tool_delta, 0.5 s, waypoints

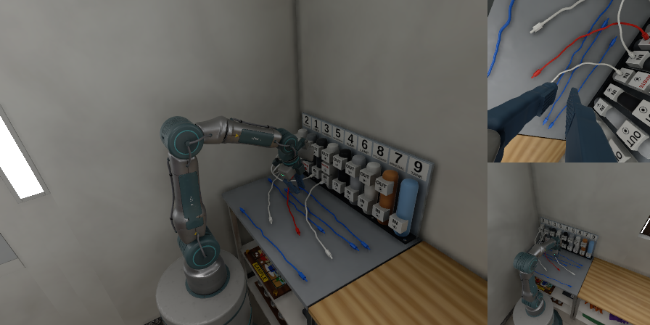R 146 663 963, 23 95 20, 72 -31 62, 21. Base. Camera 867, -6 48 88, 99 13 0

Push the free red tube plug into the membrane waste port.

R496400605501479566500 B500500500
